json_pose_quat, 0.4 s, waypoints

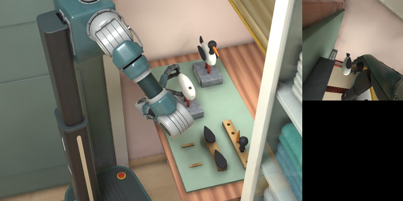R 390 -49 916, 98 -15 -15, 19 95 27, 96, tips 14 -14 122, 20 94 126, 4 111 123, -13 115 116, -28 103 103. Base. Camera -391 -1345 2290, 31 64 -70, 88 -47 -3
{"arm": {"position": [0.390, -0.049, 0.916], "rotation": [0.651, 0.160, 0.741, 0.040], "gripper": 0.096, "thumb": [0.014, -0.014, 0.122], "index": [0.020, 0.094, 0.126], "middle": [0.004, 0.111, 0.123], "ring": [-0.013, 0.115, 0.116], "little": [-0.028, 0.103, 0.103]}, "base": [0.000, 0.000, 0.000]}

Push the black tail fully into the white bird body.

{"arm": {"position": [0.390, -0.046, 0.916], "rotation": [0.654, 0.151, 0.740, 0.046], "gripper": 0.094, "thumb": [0.016, -0.006, 0.124], "index": [0.021, 0.094, 0.126], "middle": [0.004, 0.108, 0.123], "ring": [-0.013, 0.119, 0.114], "little": [-0.028, 0.100, 0.105]}, "base": [0.000, -0.001, 0.000]}
